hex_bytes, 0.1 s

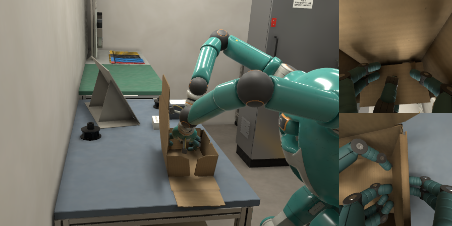R 67 531 1251, -25 94 -22, -13 19 97, 28, tips 0 -14 126, 12 31 133, -12 32 133. L 68 532 1235, -7 73 68, -99 -10 0, 59, tips 0 37 136, 12 -37 138, -12 -40 138. Base. Camera 566, 1 31 95, 100 -5 0

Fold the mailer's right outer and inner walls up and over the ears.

800800800800800800EC98008008008007F37F38007EF7F47E18047FE80080080082E800800800800800800800812803800800800
